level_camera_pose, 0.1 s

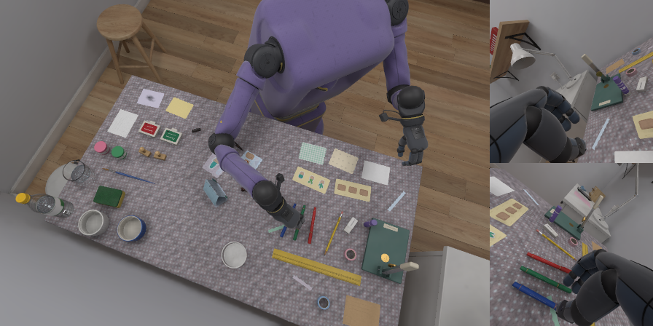R 137 916 130, 0 100 1, 81 1 -58, 22, tips 17 21 106, 26 59 106, 7 59 106. L 528 850 318, 9 94 -33, -25 34 91, 22, tips 16 -21 105, 26 -58 106, 7 -58 106. Camera 1008, -1 94 33, 100 1 0
R534729283500600501581501442022t500500500i500500500m500500500 L632713330509594467475534591022t500500500i500500500m500500500

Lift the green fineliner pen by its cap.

R538732277499600500589501455022i500501500m500501500
